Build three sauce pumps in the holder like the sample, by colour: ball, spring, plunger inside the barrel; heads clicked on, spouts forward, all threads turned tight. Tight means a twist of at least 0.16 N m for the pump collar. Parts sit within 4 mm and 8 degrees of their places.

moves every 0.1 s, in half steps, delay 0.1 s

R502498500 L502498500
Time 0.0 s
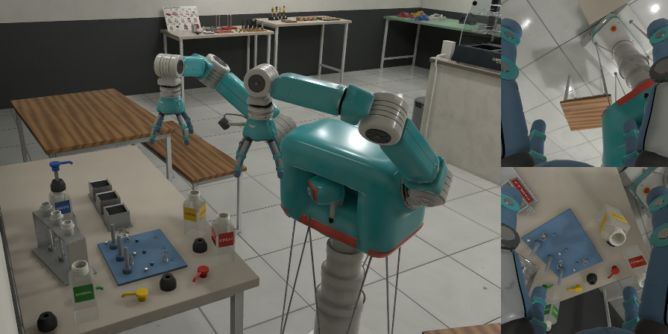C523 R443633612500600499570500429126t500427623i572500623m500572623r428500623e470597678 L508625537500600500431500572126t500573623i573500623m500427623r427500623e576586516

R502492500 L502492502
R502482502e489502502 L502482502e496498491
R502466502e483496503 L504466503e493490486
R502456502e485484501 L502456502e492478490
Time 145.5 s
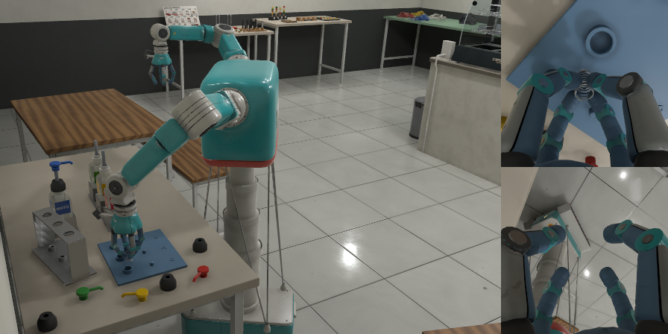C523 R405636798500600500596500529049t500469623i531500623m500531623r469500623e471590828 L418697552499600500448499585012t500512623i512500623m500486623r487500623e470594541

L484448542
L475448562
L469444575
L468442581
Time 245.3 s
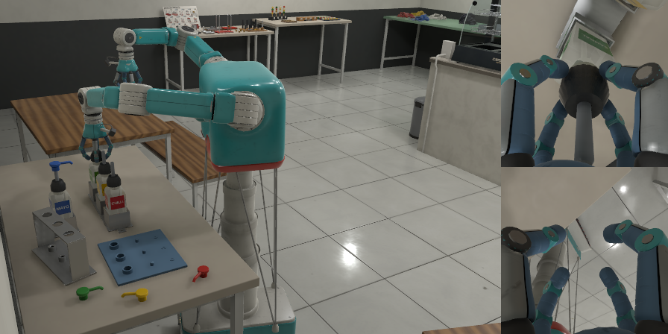C523 R376636761500600500585500553049t500469623i531500623m500531623r469500623e431590807 L369670660500600500525500403041t500527624i528500623m500472624r472500623e418604607

Lt500494498i494500498m500507497r505500498
Lt500487495i486500494m500515494r513500495
Lt500481492i477500490m500523490r521500490
L502496500500506500500i477500489m500525489r522500490
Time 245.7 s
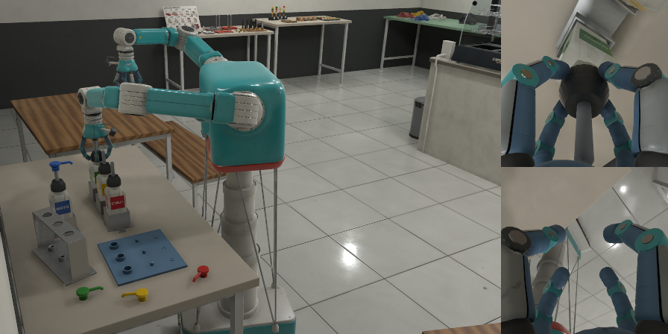C523 R376636761500600500585500553049t500469623i531500623m500531623r469500623e431590807 L369670660500600500526500403039t500526624i527500623m500473623r474500623e418604608

L502496500500530500500
L502498500500560500500i478500490
L502498500500586500500
L502496500500602500500m500524489
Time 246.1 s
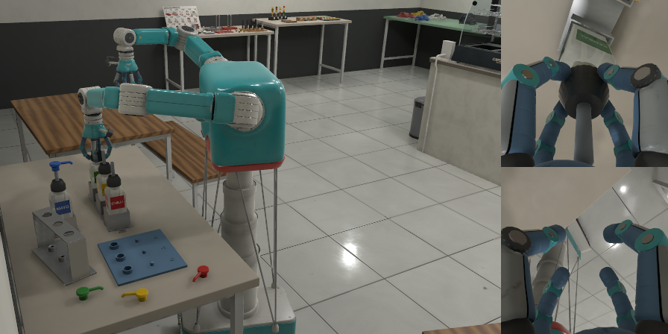C523 R376636761500600500585500553049t500469623i531500623m500531623r469500623e431590807 L369671660500600500504500400037t500525623i526500623m500474623r475500622e418604607

L502498500500610500500
L502498500500612498500
L502498500498610498500
L502498500498612500500
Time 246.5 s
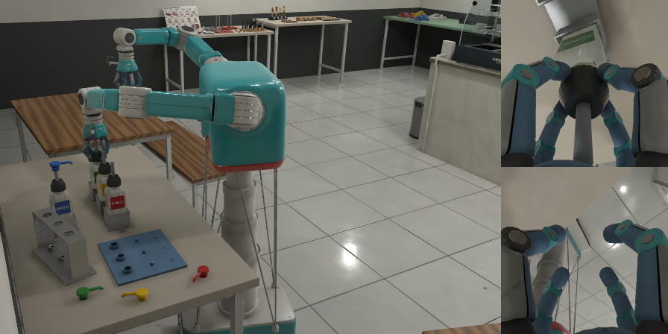C523 R376636761500600500585500553049t500469623i531500623m500531623r469500623e431590807 L369671660500600500432500427037t500525623i526500623m500474623r475500622e418606607

L502498500500612500500
L502498500500610500500
L502498500500612500500
L502498500500612498500
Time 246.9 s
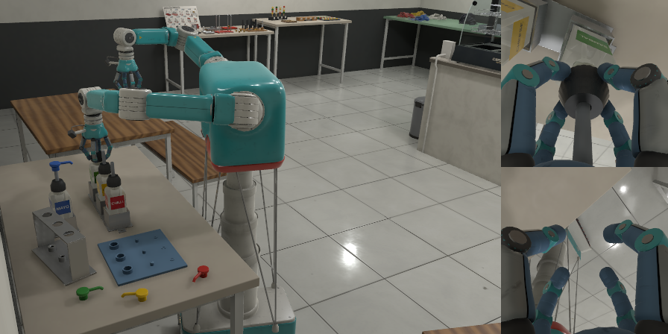C523 R376636761500600500585500553049t500469623i531500623m500531623r469500623e431590807 L369671660500600500400500501037t500525623i526500623m500474623r475500622e418607607

L502498500498612498500
L502498500498610500500
L502498500500612500500
L502498500500612498500
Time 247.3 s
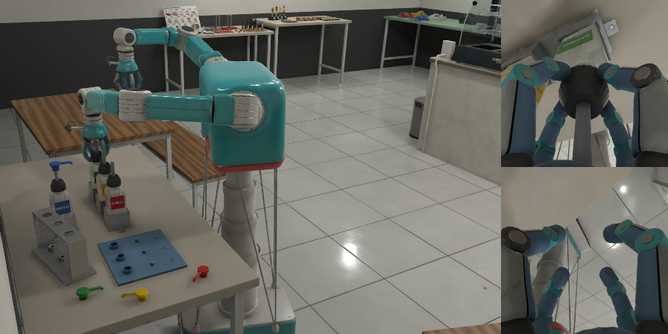C523 R376636761500600500585500553049t500469623i531500623m500531623r469500623e431590807 L369671660500600500433500574037t500525623i526500623m500474623r475500622e418608607

L502498500500610498500
L502498500500610500500
L502498500500612500500
L502498500500612500500
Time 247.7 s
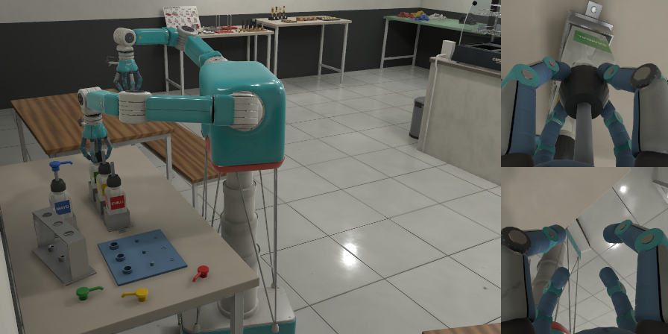C523 R376636761500600500585500553049t500469623i531500623m500531623r469500623e431590807 L369671660500600500509500600037t500525623i526500623m500474623r475500622e418609606

L502498500500610500500
L500498500500612500500
L500498500498612500500
L502498500498610500500
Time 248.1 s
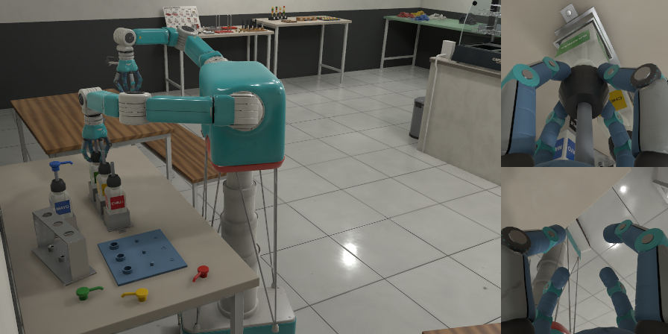C523 R376636761500600500585500553049t500469623i531500623m500531623r469500623e431590807 L369671660500600500580500561037t500525623i526500623m500474623r475500622e418610606

L502498500500610498500
L502498500500610498500
L502498500500596500500
L502498500500576500500t500487494i483500493m500518492r517500493
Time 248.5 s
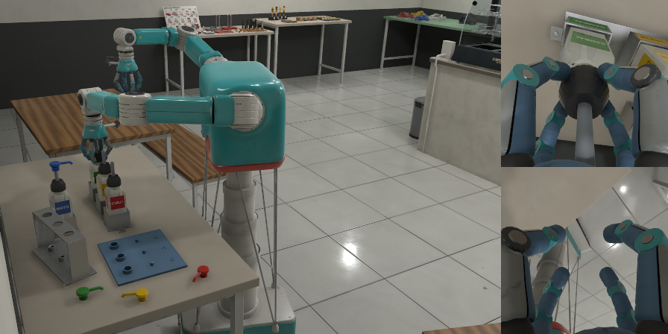C523 R376636761500600500585500553049t500469623i531500623m500531623r469500623e431590807 L369671660500600500599500484037t500525623i526500623m500474623r475500622e418610606

L502498500500542500500t500495498i494500498m500507498r506500498
L502498500500510500500t500501500i501500500m500499500r499500500
L502498502500472500500t500502500i502500500m500498500r498500500
L502498502500442500500t500503500i503500500m500497500r497500500
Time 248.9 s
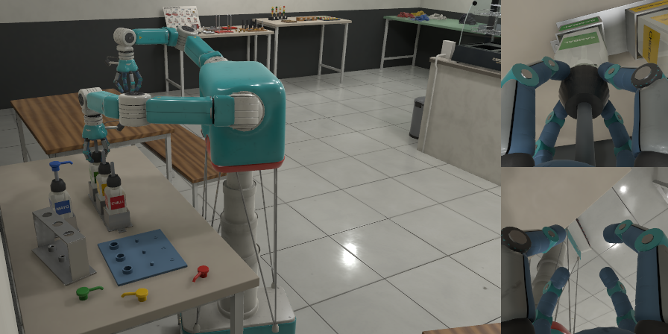C523 R376636761500600500585500553049t500469623i531500623m500531623r469500623e431590807 L369671660500600500587500451039t500526623i527500623m500473623r474500623e418611606

L500498500500416502500t500504500i504500500m500496500r496500500
L500496500500398502500t500506500i505500500m500495500r494500500
L502496500500390502500t500504500i503500500m500497500r496500500
L502498500500390500500i502500500r498500500
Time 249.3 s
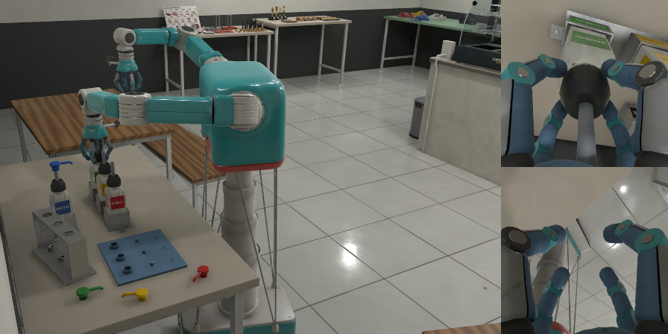C523 R376636761500600500585500553049t500469623i531500623m500531623r469500623e431590807 L369671660500600500600500507048t500531623i531500623m500469623r469500623e418610606

L502498498500390500500
L502498498500388502500
L502496500500390502500
L502496500502388502500
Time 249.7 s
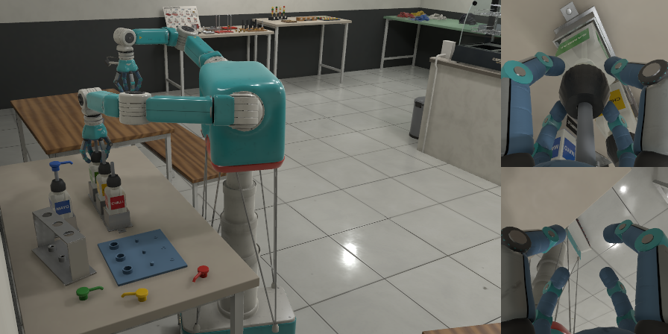C523 R376636761500600500585500553049t500469623i531500623m500531623r469500623e431590807 L369671660500600499563500578052t500533623i532500623m500468623r467500623e418610606

L502496500502388502500
L500498500500390502500
L500498500500390500500
L502496500500388500500
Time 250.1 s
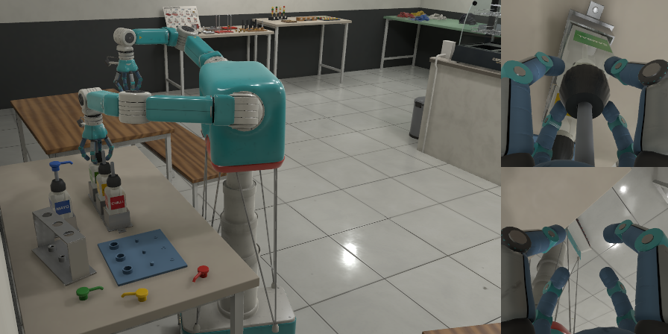C523 R376636761500600500585500553049t500469623i531500623m500531623r469500623e431590807 L369671660500600500485500599052t500533623i532500623m500468623r467500623e418609606

L502496500500388502500
L502496500500390502500
L502498500500390502500
L502498500500390502500
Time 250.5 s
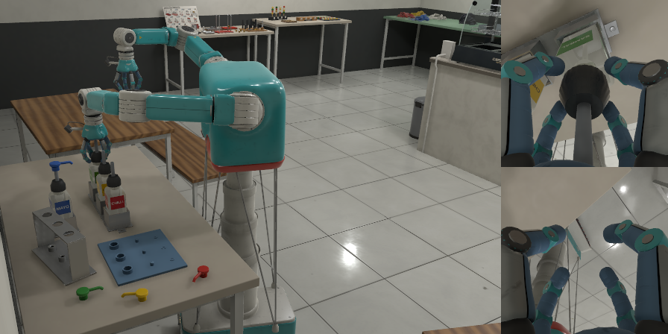C523 R376636761500600500585500553049t500469623i531500623m500531623r469500623e431590807 L369671660500600500417500556052t500533623i532500623m500468623r467500623e418608606

L502498500500388502500
L502496500502388500500
L502496500502388500500
L502496500500388502500
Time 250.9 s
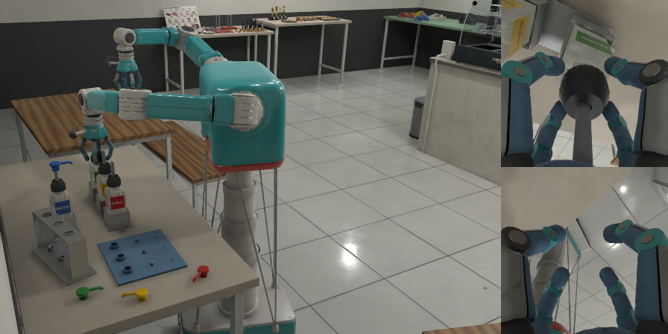C523 R376636761500600500585500553049t500469623i531500623m500531623r469500623e431590807 L369671660500600500403500477052t500533623i532500623m500468623r467500623e418607607

L500496500500390502500
L502498500500390500500
L502498500500388500500
L502498500500392502500t500495500i496500500m500505500r504500500
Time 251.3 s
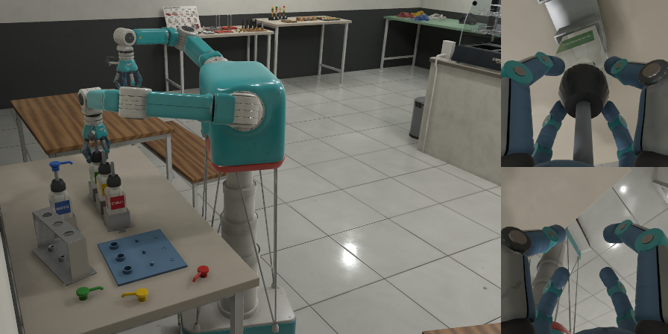C523 R376636761500600500585500553049t500469623i531500623m500531623r469500623e431590807 L369671660500600500451500413052t500533623i532500623m500468623r467500623e418606607

L502496500500406502500t500494500
L502496500500424500500t500494500i496500500m500505500r504500500
L500496500502456500500t500494500i496500500m500505500r504500500
Lt500499500i496500501m500506500r504500501
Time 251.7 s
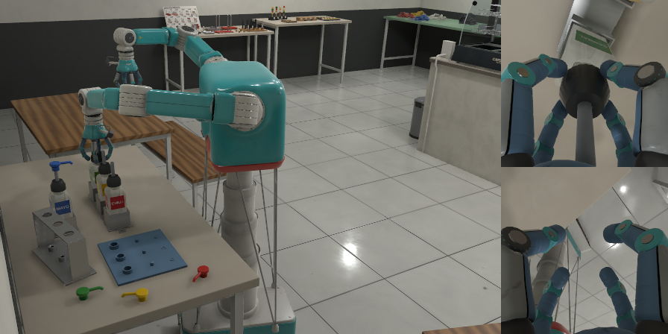C523 R376636761500600500585500553049t500469623i531500623m500531623r469500623e431590807 L369671660500600500519500402043t500528624i529500623m500472623r471500623e418605608

L502498500500498500500i495500500m500501499r504500500
Li501500500r505500500
Lt500493498i494500498m500507498r505500498
Lt500487495i485500494m500517494r514500494
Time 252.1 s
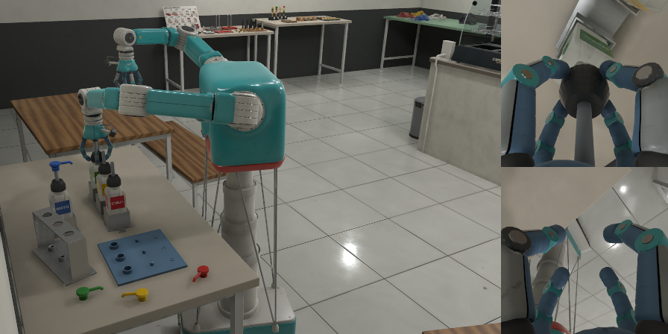C523 R376636761500600500585500553049t500469623i531500623m500531623r469500623e431590807 L369671660500600500526500403042t500528624i528500624m500472623r473500624e418605607

L502498500500504500500t500485495i481500493m500520493r516500493
L502498500500528500500t500487495
L502496500500554500500
L502496500500578500500m500518493
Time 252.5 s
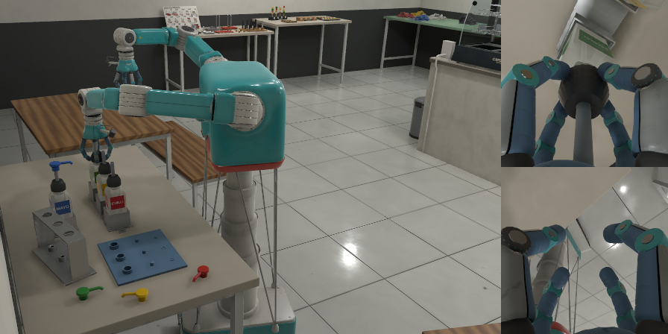C523 R376636761500600500585500553049t500469623i531500623m500531623r469500623e431590807 L369671660500600500518500402038t500525623i526500623m500474623r475500623e418605607

L502498500500592500500i483500493
L502498500500598500500
L502498500500600500500
L502498500498602500500
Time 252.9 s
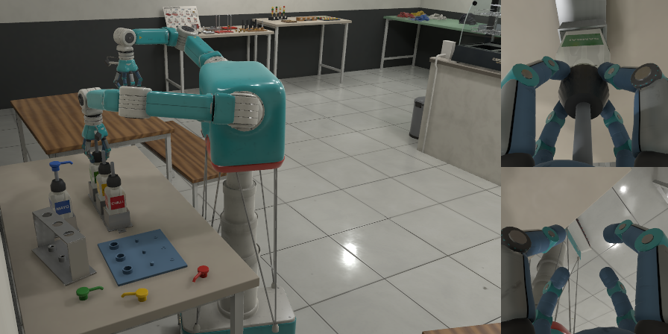C523 R376636761500600500585500553049t500469623i531500623m500531623r469500623e431590807 L369671660500600500455500411038t500525623i526500623m500474623r475500623e418606607

L502498500498600500500
L502498500500602498500
L502498500500600498500
L502498500500600500500
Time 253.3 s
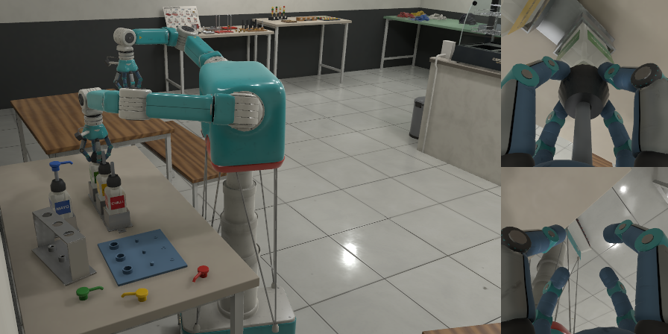C523 R376636761500600500585500553049t500469623i531500623m500531623r469500623e431590807 L369671660500600500406500465038t500525623i526500623m500474623r475500623e418607607

L502498500500602500500t500485493i480500491m500521491r518500492
L502498500500602500500t500483493i477500490m500524490r520500491
L502498500500602500500t500483492i477500489m500525489r522500490
L502498500500604500500
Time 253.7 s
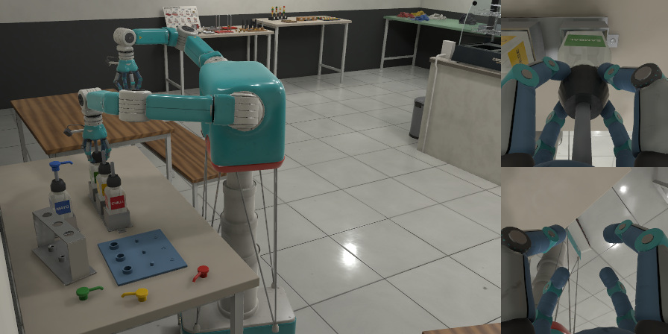C523 R376636761500600500585500553049t500469623i531500623m500531623r469500623e431590807 L369672660500600500407500537038t500525623i526500623m500474623r475500622e418608606

L502498500498604500500m500526488
L502498500498606500500t500484493m500525488
L502498498500604498500
L502498498500590498500
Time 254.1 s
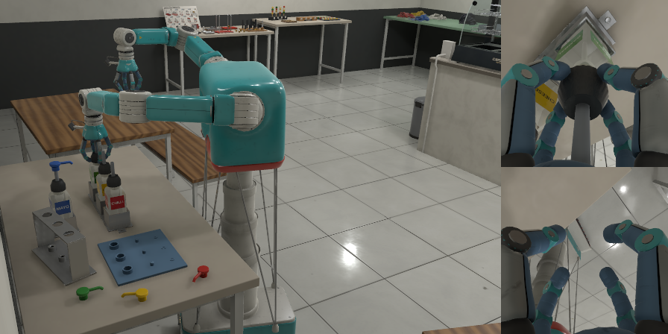C523 R376636761500600500585500553049t500469623i531500623m500531623r469500623e431590807 L369672660500600500457500590037t500524623i526500622m500474624r475500622e418609607

L500498498500574500500
L500498500500546500500
hold
hold
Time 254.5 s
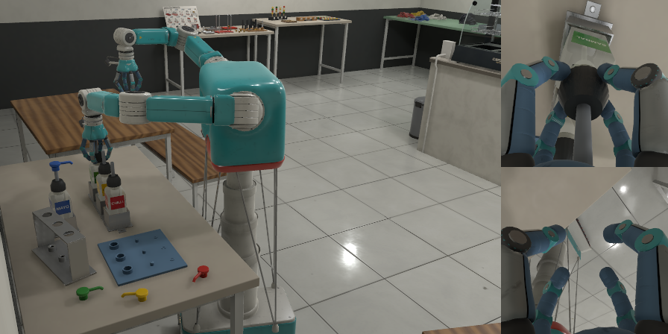C523 R376636761500600500585500553049t500469623i531500623m500531623r469500623e431590807 L369672660500600500505500600038t500525623i526500622m500474623r475500622e418610606

hold
Lt500492497i488500496m500513495r512500496
L502498500500508500500t500499500i499500500m500501500r501500500
Lt500502500i501500500m500499500r499500500
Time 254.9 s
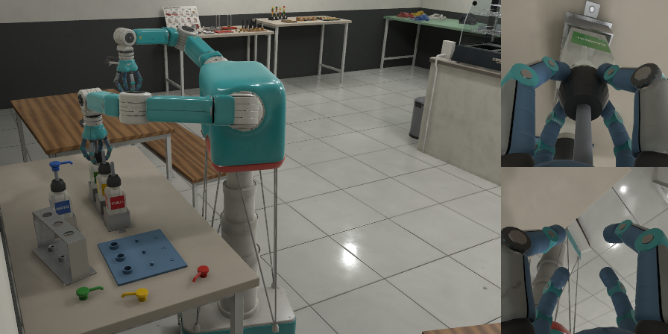C523 R376636761500600500585500553049t500469623i531500623m500531623r469500623e431590807 L369672660500600500505500600038t500525623i526500622m500473623r475500623e418610606

L502496498500504502500t500503500i503500500m500498500r498500500
L500486498t500504500i503500500m500497500r497500500
L500470500t500506500i505500500m500495500r495500500
L502442500m500496499r495500500
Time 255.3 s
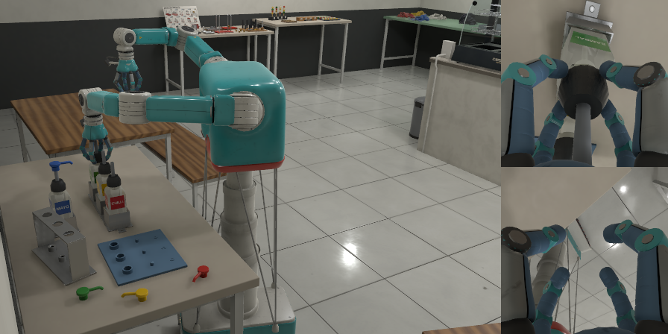C523 R376636761500600500585500553049t500469623i531500623m500531623r469500623e431590807 L369671660500600500507500600044t500528623i529500623m500470624r472500623e418609606

L504418499500500500500t500503500i502500500m500498499r497500500
L511404486500492498500
L518404469500482498500
L527424448500472500500
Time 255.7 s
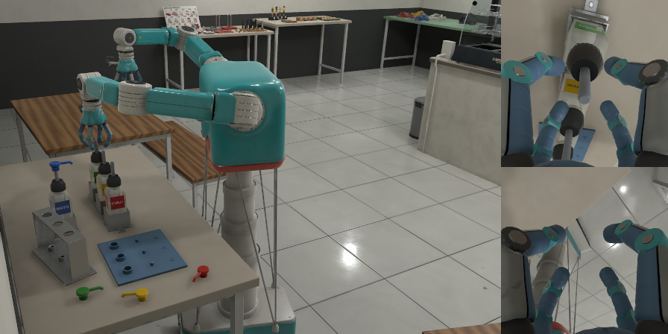C523 R376636761500600500585500553049t500469623i531500623m500531623r469500623e431590807 L370656659500600500506500600052t500533623i532500623m500467623r468500623e418601604

L534448431500464500500m500501500
L541478416500454500500
L544500409500450500500
L548510403500448500500
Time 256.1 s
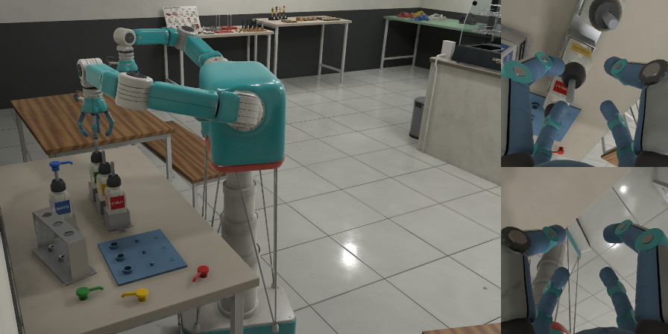C523 R376636761500600500585500553049t500469623i531500623m500531623r469500623e431590807 L376644644500600500479500598051t500533623i532500623m500468623r468500623e422593588

L548510401500448500500t500499500r501500500
L548508403500448500500
L548506403500448500500e557492416
L550504404500448498500e564488421
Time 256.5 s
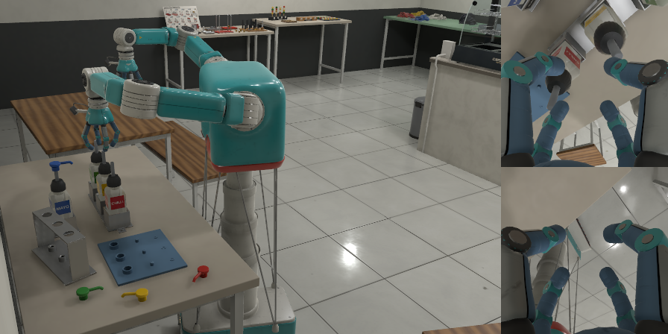C523 R376636761500600500585500553049t500469623i531500623m500531623r469500623e431590807 L386647623499600500444500583050t500532623i532500623m500468623r468500623e432592566

L550506404500448498500t500499500r501500500
L547518405500448500500i499500500r501500500
L544532409500450500500r500500501
L544538411498452500500r499500500
